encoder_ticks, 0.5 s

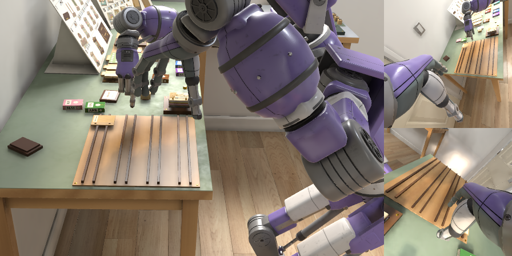R joints 101 49 -56 84 107 -86 -61, 538 -194 64, -1 2 -100, -4 100 3, 42, tips 15 7 125, 15 86 126, 6 43 74, -10 40 66. L joints 139 77 -58 97 116 -100 -15, 421 340 322, 0 -1 -100, -67 75 0, 96, tips 15 12 123, 21 -106 124, 4 -106 125, -13 -107 122. Torso joints 307. Base. Camera 417 1060 676, -4 -87 -49, -100 2 4
3199,2603,1409,2999,3268,1069,1358,42,15,7,125,15,86,126,6,43,74,-10,40,66,3629,2925,1390,3154,3365,908,1876,96,15,12,123,21,-106,124,4,-106,125,-13,-107,122,307,0,0,2048

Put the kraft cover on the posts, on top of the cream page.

3259,2413,1386,2726,3198,1067,1276,42,15,8,124,15,86,126,6,43,73,-10,40,65,3629,2925,1390,3155,3366,908,1877,96,15,12,123,21,-106,124,4,-106,125,-13,-107,122,307,0,0,2048
